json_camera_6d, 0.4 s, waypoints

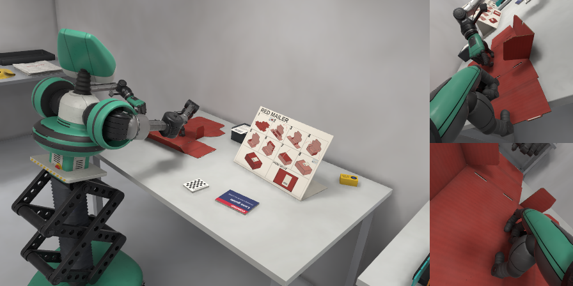R -213 -41 2119, -3 91 40, -72 -30 62, 25, tips 13 19 106, 17 74 105, 6 44 73, -10 41 65, -21 39 59. L -437 -138 2190, 15 95 28, -83 -3 55, 12, tips 16 -16 107, 21 -42 64, 6 -44 74, -10 -40 66, -21 -39 60. Base. Camera 858, 6 -91 -42
{"right": {"position": [-0.213, -0.041, 2.119], "rotation": [-0.691, 0.271, -0.671, -0.722, -0.302, 0.622], "gripper": 0.025, "thumb": [0.013, 0.019, 0.106], "index": [0.017, 0.074, 0.105], "middle": [0.006, 0.044, 0.073], "ring": [-0.010, 0.041, 0.065], "little": [-0.021, 0.039, 0.059]}, "left": {"position": [-0.437, -0.138, 2.190], "rotation": [-0.534, 0.321, -0.782, -0.832, -0.033, 0.554], "gripper": 0.012, "thumb": [0.016, -0.016, 0.107], "index": [0.021, -0.042, 0.064], "middle": [0.006, -0.044, 0.074], "ring": [-0.010, -0.040, 0.066], "little": [-0.021, -0.039, 0.060]}, "base": [0.000, 0.000, 0.000]}

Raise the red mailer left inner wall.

{"right": {"position": [-0.213, -0.023, 2.126], "rotation": [-0.692, 0.255, -0.675, -0.720, -0.306, 0.623], "gripper": 0.028, "thumb": [0.016, 0.018, 0.107], "index": [0.017, 0.076, 0.107], "middle": [0.006, 0.044, 0.073], "ring": [-0.010, 0.041, 0.064], "little": [-0.022, 0.040, 0.058]}, "left": {"position": [-0.450, -0.116, 2.217], "rotation": [-0.555, 0.306, -0.774, -0.820, -0.046, 0.570], "gripper": 0.011, "thumb": [0.016, -0.017, 0.107], "index": [0.020, -0.042, 0.064], "middle": [0.006, -0.044, 0.074], "ring": [-0.010, -0.040, 0.065], "little": [-0.021, -0.039, 0.060]}, "base": [0.000, 0.000, 0.000]}
